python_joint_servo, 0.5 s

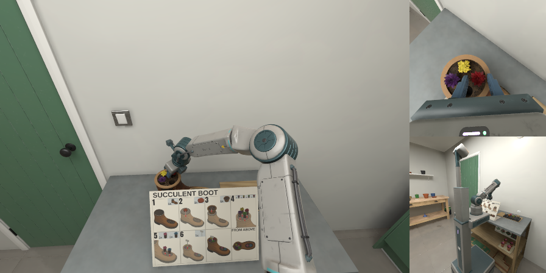R joints 14 55 54 91 122 -34 16, 661 269 193, 33 32 -89, 70 -71 0, 43. Torso joints 592. Base. Camera 12 146 823, 83 -4 -55, -5 -100 0
arm.servo_j([0.238, 0.961, 0.947, 1.590, 2.122, -0.591, 0.285])
arm.gripper.move(0.043)
torso.move(0.592)
base.move(0.000, 0.000, 0.000)

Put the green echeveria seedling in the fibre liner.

arm.servo_j([0.319, 0.914, 1.022, 1.609, 2.178, -0.647, 0.221])
